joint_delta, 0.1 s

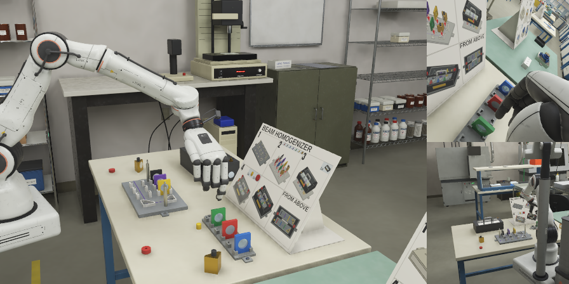R joints 25 24 95 -60 65 76, 576 -368 118, 1 1 -100, -11 -99 -1, 33, tips 21 29 176, 21 105 178, 9 62 105, -14 57 94, -30 56 84. Torso joints 529. Camera -135 -1315 625, 58 76 -29, 80 -60 0

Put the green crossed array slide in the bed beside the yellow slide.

R511546456478539536500t500499500i500500500m500501499r500500499l499500500
